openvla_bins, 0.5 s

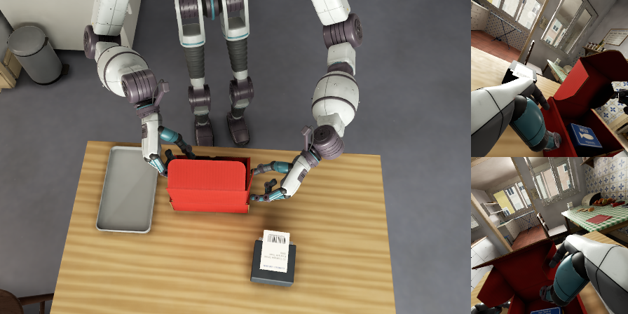R -146 22 1194, 71 57 41, -44 82 -38, 29, tips 21 25 153, 22 95 153, 9 54 92. L 65 84 1300, -90 14 40, 4 -91 42, 39, tips 22 -17 153, 21 -99 155, 8 -54 93. Camera 1295, 1 -41 -91

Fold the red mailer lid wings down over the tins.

90 116 135 128 104 78 94 128 125 128 128 132 129 128 128 128 144 127 123 126 131 128 84 128 128 128 129 128 128 128 128 128
